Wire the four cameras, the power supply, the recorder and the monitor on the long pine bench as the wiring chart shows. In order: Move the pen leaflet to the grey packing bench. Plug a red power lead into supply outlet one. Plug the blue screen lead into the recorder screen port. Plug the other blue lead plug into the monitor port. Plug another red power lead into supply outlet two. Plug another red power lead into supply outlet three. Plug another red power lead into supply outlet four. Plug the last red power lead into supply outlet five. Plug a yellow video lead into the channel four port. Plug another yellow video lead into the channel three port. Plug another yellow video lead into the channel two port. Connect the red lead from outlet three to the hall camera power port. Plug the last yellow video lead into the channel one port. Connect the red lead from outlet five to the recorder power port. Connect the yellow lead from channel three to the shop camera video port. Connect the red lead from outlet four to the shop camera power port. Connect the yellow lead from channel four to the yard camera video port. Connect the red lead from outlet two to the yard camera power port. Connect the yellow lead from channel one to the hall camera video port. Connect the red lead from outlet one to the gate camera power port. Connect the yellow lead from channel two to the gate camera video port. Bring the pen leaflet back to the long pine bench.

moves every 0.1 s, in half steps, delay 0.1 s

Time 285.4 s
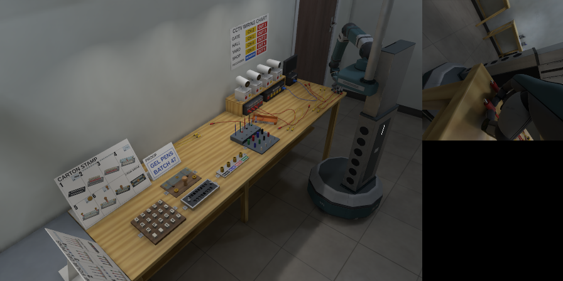C536 R725812815465591477552499415002t518534606i518558608m506544566e728684811

R498502500516536466500t500504498i501495498
R498502500516536468500m500500498
R498502500511528475500t500503499i500496498
R500502500506516487500t500502500
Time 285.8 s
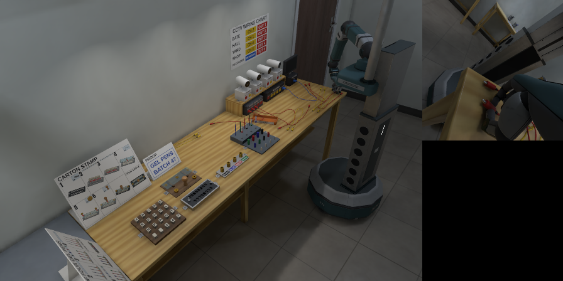C536 R726813816483598494530499405002t518534606i519557608m506545564e725680810

R500500500503506494500m500500501
Ri501496498m500500501
Rt500502499i500497499
Rt500501499i500498499m500500501
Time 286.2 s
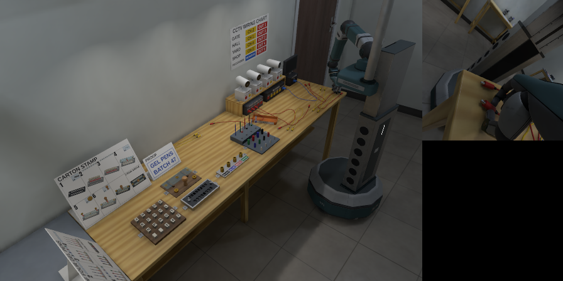C536 R726813816487599497525500403002t518534606i518557607m506545564e724679810

Rm500500502
R502502500
Rm500500502
hold
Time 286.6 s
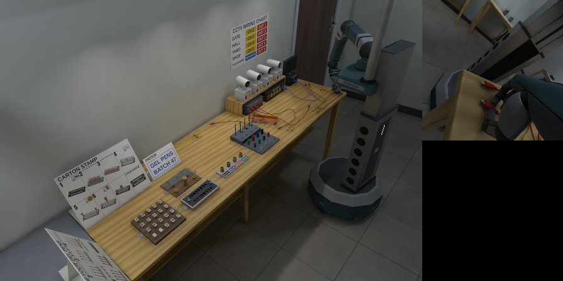C536 R726813816487599496525500403002t518534606i518558607m506544566e724679810

R500502500500500500500t500502499i500497499
Ri501496498m500500499
Rt501503499m500500498
Rt501506498i501493497
Rt501511495i502489494
R500496500t502514492i503486492
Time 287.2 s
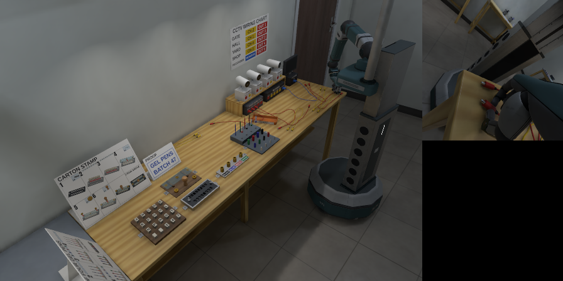C536 R726813816487599496525500403001t518534606i518557607m506544565e724679810

R500478500m500500499
R494454501502498500500t501511495i503487493m500501498
R481424508504492502500t500507497i502491495
R460416512507482505500t499505498i501492496
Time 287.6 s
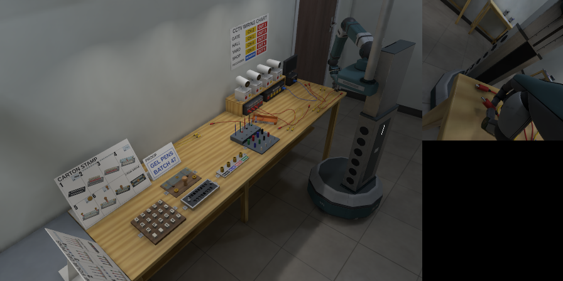C536 R725806816487599497527501404000t519536605i518557608m506545563e724674809

R432446516513472508500t500507497i502491495
R410482516515464510500t500509496i502489494
R398498508517462510500t501511495i503488493
R399502502517460512500t501513494i503487491
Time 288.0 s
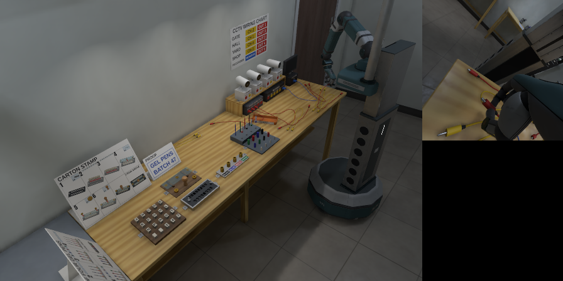C536 R705796819480598505550514415001t519535606i518556608m506545563e709660802

R402504497517460512500t501514493i503486490
R402504495516462514500
R400502494515462514500i503485490
R400502492515462514500
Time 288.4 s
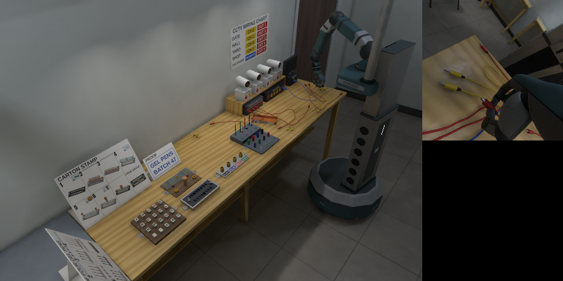C536 R685797818470595508569527433000t519536606i519556608m506545563e697659797

R401502486515464514500
R404502481515464514500
R404504475514462516500
R405504469514462516500
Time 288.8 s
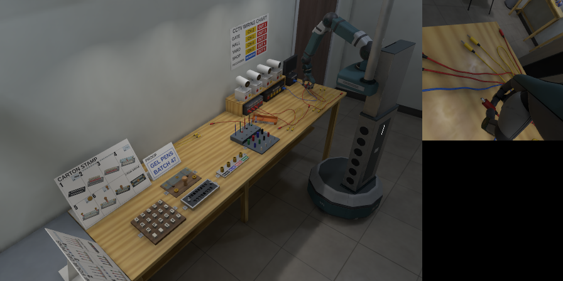C536 R662797814458591508581541457000t519536606i519556608m506545563e684658789

R406502461512464516500
R406502457512464516500
R407504451512464516500
R409504447510466515500
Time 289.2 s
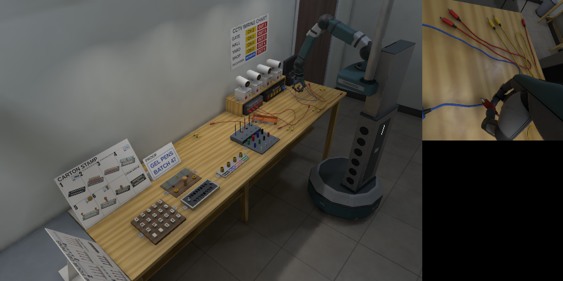C536 R640798804447585503583553485000t519536606i519556608m506545563e673658779

R412502441510466515500
R413502437510466515500
R413502434510466515500
R413502432508468515500
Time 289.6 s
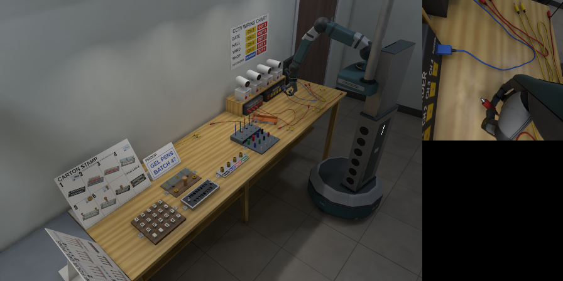C536 R620798790438578494578562511000t519536606i519556608m506545563e665660768

R414504430508468515500
R416504426508468515500
R418502424508468517500
R421502420508470517500
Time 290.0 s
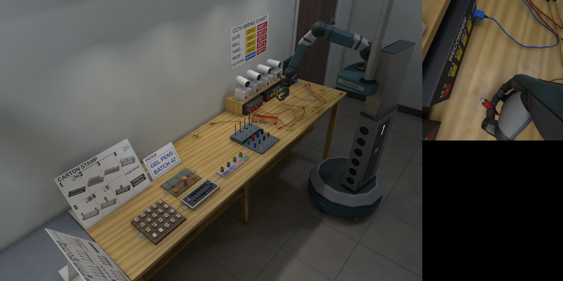C536 R601799774433572483565569532000t519536606i519556608m506545563e657663757

R423506417508470515500
R424514427506474515500
R424528463505484511500
R430536496503492506500
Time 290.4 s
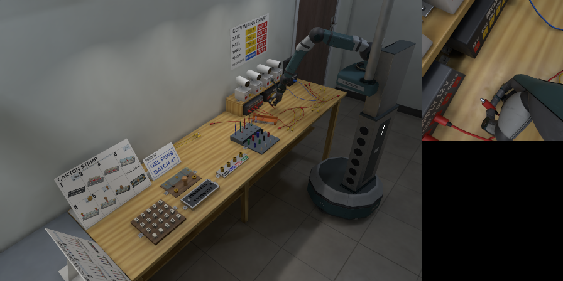C536 R584801758430566472549573548000t519536606i519556608m506545563e652668746

R452530513
R474518515500502502500t501513494i503485489
R491508509
Rt500508497i502489492
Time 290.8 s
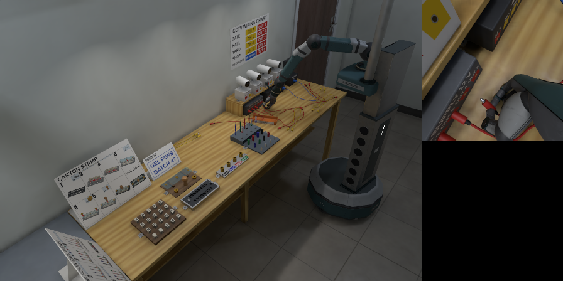C536 R575807760429565471547573549000t519536606i519556608m506545563e649679746

Rt500504499i502492495
hold
Rt500505498
hold
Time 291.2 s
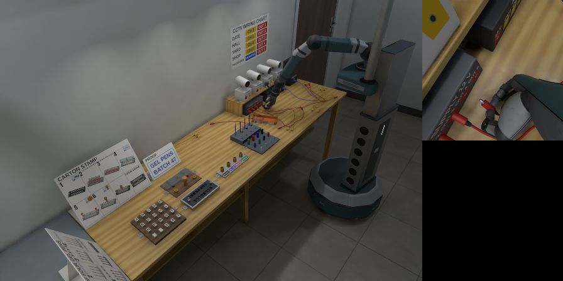C536 R575807760429564472547573549001t518534607i519556608m506545563e649680746

R500498502
hold
hold
R494504503503486492500
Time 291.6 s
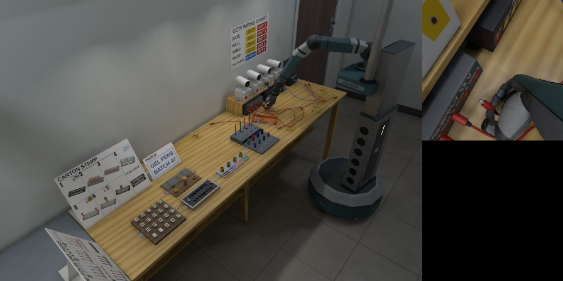C536 R575806760429564472547573549001t518534607i520556608m506545563e649680746

R489508507504474484500
R484506512503482488500
R482502516
R482500516
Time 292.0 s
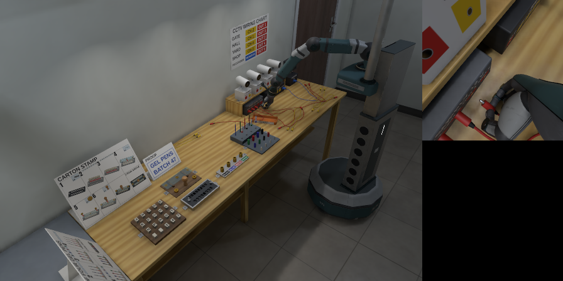C536 R572808762438570465546569556001t518534607i520556608m506545563e649684747

R486500513500502500500
R489498511
R491500509
R495500505
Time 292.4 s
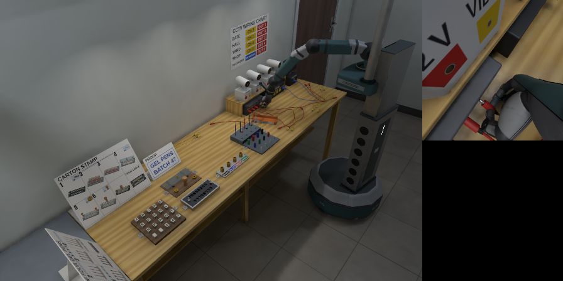C536 R569808764438570465546569556001t518534607i520556608m506545563e649687748

Rt501507497i501492494
Rt501509496i501490493
Rt502510495i502489492
Rt502512495i502488492
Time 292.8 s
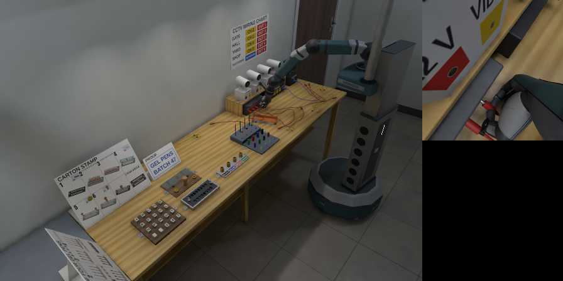C536 R569808765438570465546569556001t518534606i519556608m506545563e649687748

Rt502513494i503487491
R500496500500506504500t502511495i502489492
R500492500499510506500t502508497i500490493
R502490500499512506500t502507497i500491494
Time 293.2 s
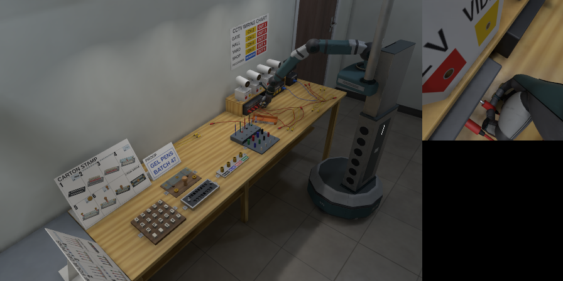C536 R569808765436569467547570554000t518535606i521556608m506545563e649687748

R502488502499512508500t501506497
R502490502499512508500t501506497i500492495
R502492502499510506500t501505498i501494496
R500494502500506504500t501506498
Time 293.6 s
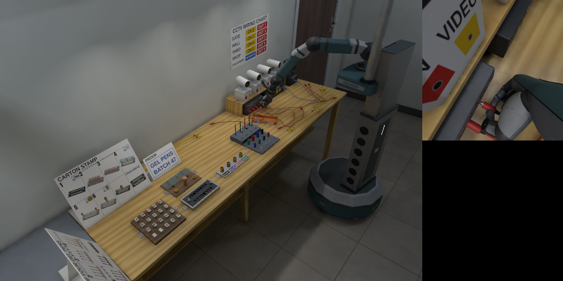C536 R569805765429565472547573549001t518534607i519556607m506545563e649683748

hold
hold
hold
hold
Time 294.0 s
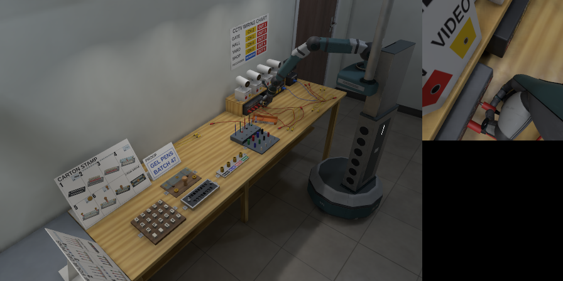C536 R569805765428564473547573549001t518534607i519556607m506545563e649683748

hold
R496500504t501507497i501493496m500500501
R491500505500502500500t502513494i503488493
R491500507t502517491i503485490
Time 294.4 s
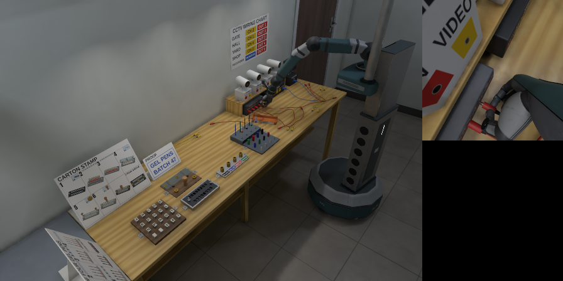C536 R569805766428564473547573548001t518534607i519556607m506545563e649683748

R491500509
R489498509i504484489
Rm500500499
R489496507
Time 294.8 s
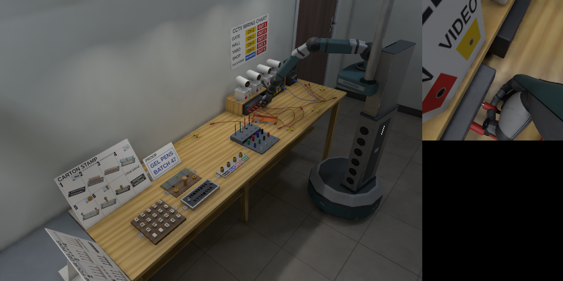C536 R568806766428564473548573548000t517536606i519556607m506545563e649684748

R489496507
R489494507
R489494507
hold
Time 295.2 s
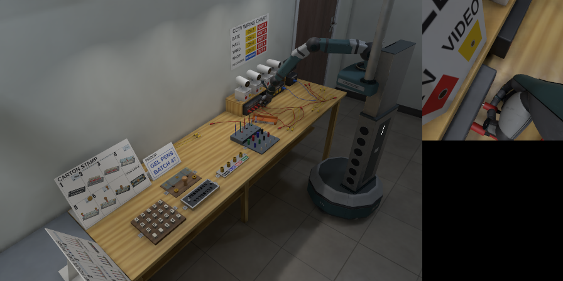C536 R568805767428564474548573548000t517536606i519556607m506545562e649685748

R491496505500500500500
hold
hold
R496498502
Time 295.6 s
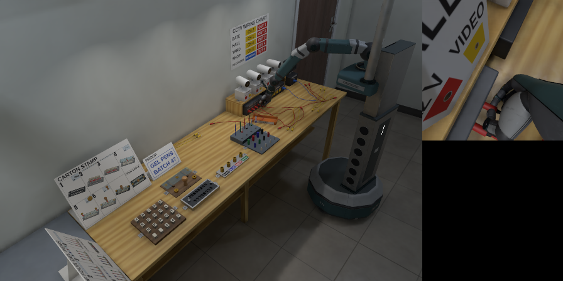C536 R568805767428564474548573548000t517536606i519556608m506545562e649685749

R498498500
R500498498
R500498496
hold
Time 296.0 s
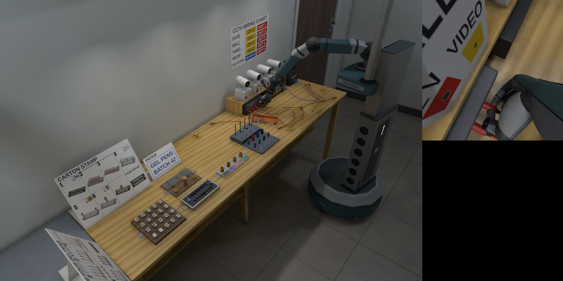C536 R568805767428564474548574548000t518536606i519556608m506545562e649684748

hold
R502498500
hold
Rt502512494i503487492
Rt501504498i501495498
Rt500499500i500501500
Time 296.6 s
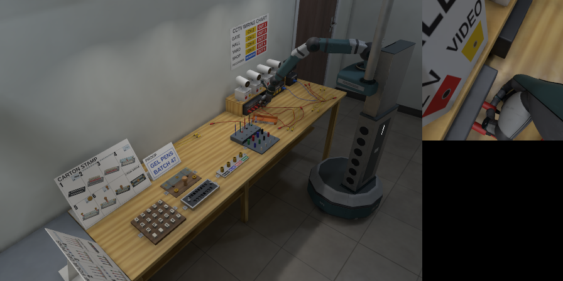C536 R568805766428564474548574548000t519536606i519556608m506545562e649684748

Rt500496501i500503500
R500500500t500495501i500505499
Rt499490500i499511499m500499505
Rt499493500i499511499m500498507
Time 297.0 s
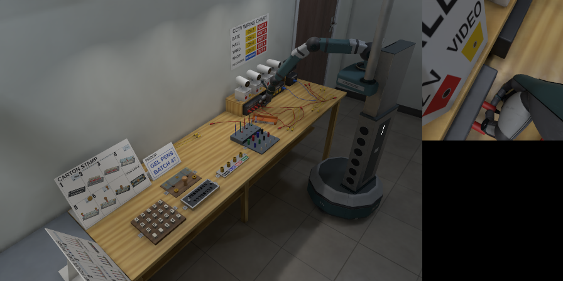C536 R568805766428564474548574548005t519533607i518560608m506545562e649684748

Ri499506500m500499508
Rt499499499m500500506
Rm500500505
Ri500499500
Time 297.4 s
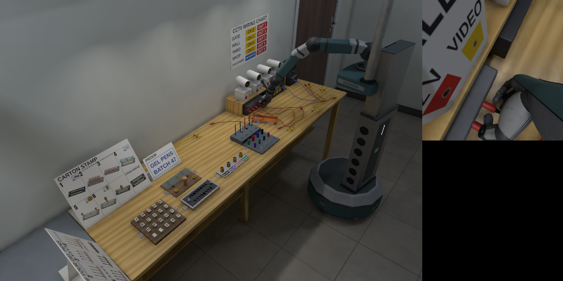C536 R568805766428564474548574548016t518526607i517569607m506544571e649684748

hold
R504498500
R516488500
R532476498
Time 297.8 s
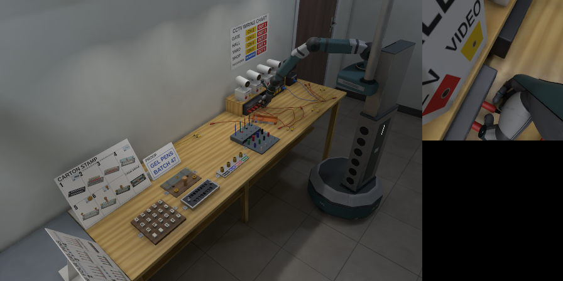C536 R568805766428564474548574548015t517526606i517568607m506543574e649684748

R559464491502494500500
R580460489506486501500
R587470512512472501500
R584484542520462502500
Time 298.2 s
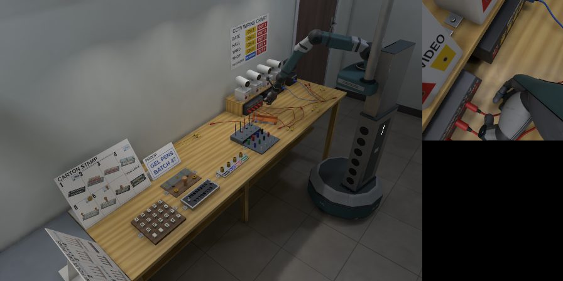C536 R580798765429564472545573552015t517526606i517568607m506543574e652670749

R580492560524460501500
R579494566524460499500
R579496566526460499500
R579496568529460497500
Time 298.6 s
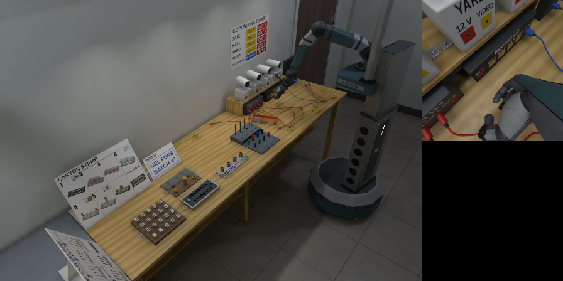C536 R598796776438569463526563574015t517526606i517568607m506543574e658662758

R577496569529462495500
R577498569529462493500
R575498569531462492500
R575496569531464492500
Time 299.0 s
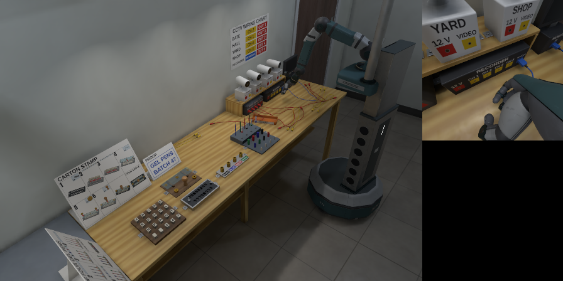C536 R617795793453580463500542591015t517526606i517568607m506543574e667658772

R577496569532466488500
R575498569530466485500
R575498569532466484500
R575498569532466482500
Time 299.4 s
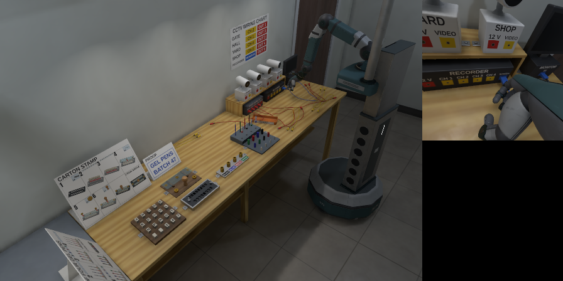C536 R634795808470591473478521595015t517526606i517568607m506543574e676657781

R573498569533466480500
R573498567531466477500
R573498567531466475500
R573496567531468475500
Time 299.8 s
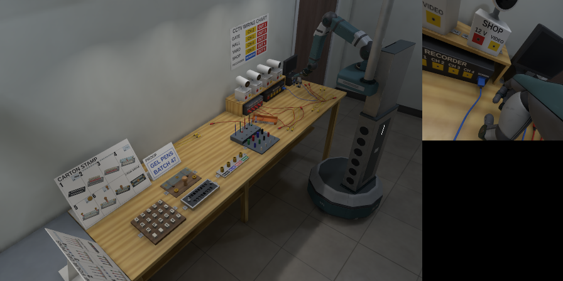C536 R648795821487598488458505591015t517526606i517568607m506543574e683657787

R573498567529468473500
R571498567530468471500
R571498567530468469500
R569498564528470469500
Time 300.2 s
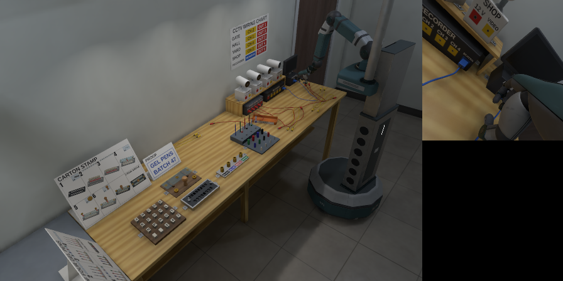C536 R663794836507599510437496578015t517526606i517568607m506543574e692657793

R564500558524472471500
R555500549521476472500
R540498535514484480500
R526498521509492489500
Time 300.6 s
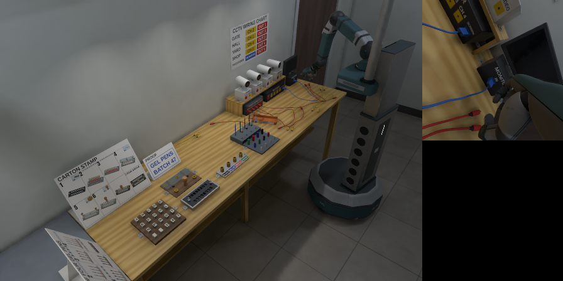C536 R678794851525591533421499561015t517526606i517568607m506543574e700659798

R513500512505496495500
hold
hold
hold
